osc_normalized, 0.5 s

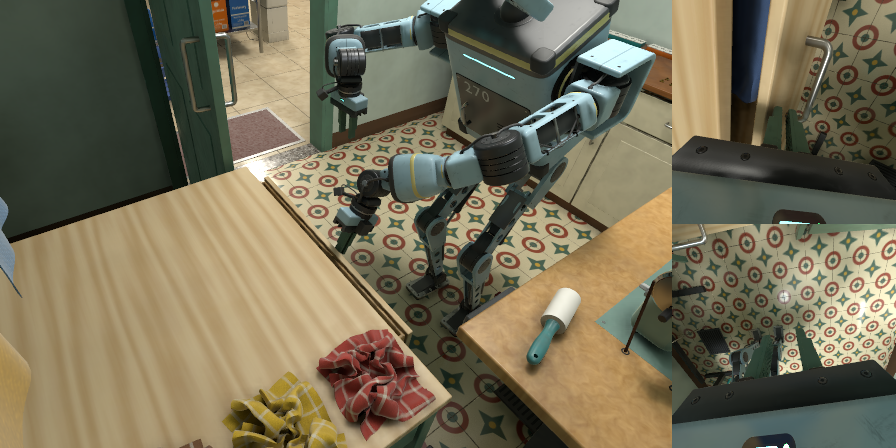R 434 -232 295, 0 1 -100, 7 -100 -1, 33. L 628 29 123, 45 -1 -89, -89 0 -45, 7. Base. Camera 1137 684 974, -44 -59 -68, -82 56 4

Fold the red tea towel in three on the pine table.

[-0.126, 0.179, -0.042, -0.004, -0.009, -0.487, 0.40, -0.102, 0.012, 0.188, -0.003, 0.114, 0.001, 0.40, 0.000, 0.000, 0.000]
